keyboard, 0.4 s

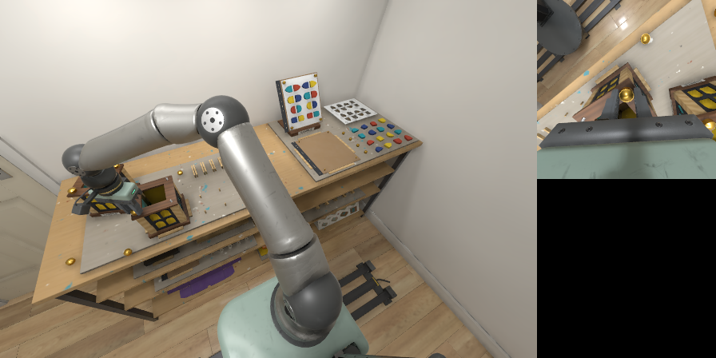R -433 553 339, 0 100 0, -100 0 9, 24. Base. Camera 727, 0 76 65, 100 0 0

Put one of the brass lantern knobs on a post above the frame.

> a1 w1 e47 x8
